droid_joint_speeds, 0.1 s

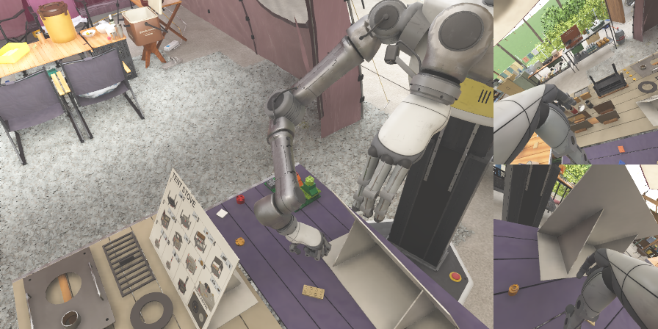R joints 35 38 -53 85 91 -72 -83, 520 -169 70, -2 3 -100, -47 88 4, 36, tips 13 15 126, 16 86 127, 7 47 80, -11 44 72. L joints 91 44 -59 110 67 -97 80, 659 45 623, 0 0 -100, -100 0 0, 104, tips 9 10 133, 25 -112 135, 7 -113 135, -11 -113 131. Torso joints 841. Base. Camera 1090 192 1057, -51 -54 -67, -68 73 -7

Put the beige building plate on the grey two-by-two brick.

[0.33, -0.46, 0.04, -0.75, 0.01, 0.01, -0.17, 0.66, 0.000, 0.000, 0.000, 0.000, 0.000, 0.000, 0.000, 0.000, 0.000, 0.000, 0.000, 0.000, 0.00, 0.00, 0.00, 0.01, 0.00, -0.01, 0.01, 0.00, 0.000, 0.000, 0.000, 0.000, 0.000, 0.000, 0.000, 0.000, 0.000, 0.000, 0.000, 0.000, 0.000, 0.000, 0.000, 0.00]
